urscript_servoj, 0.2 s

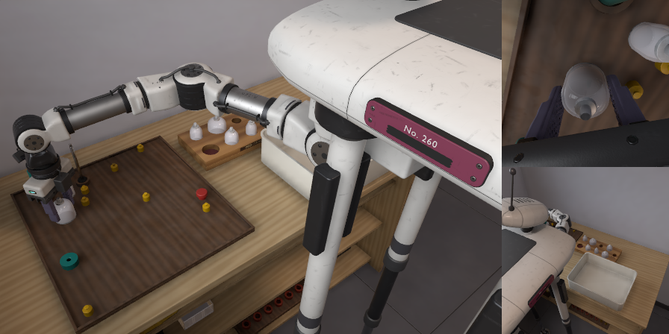R joints -14 93 -98 68 95 -84 45, 666 472 799, 0 0 -100, 61 -79 0, 49. Torso joints 565. Base. Camera -169 538 1528, 60 -47 -64, -61 -79 1
servoj([-0.2474, 1.6196, -1.7069, 1.1916, 1.6645, -1.4612, 0.7777])
rq_move(142)
set_torso([0.565])
set_base([0.000, 0.000, 0.0000])

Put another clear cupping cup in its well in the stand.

servoj([-0.2406, 1.6313, -1.6943, 1.2004, 1.6695, -1.4760, 0.7536])
rq_move(168)
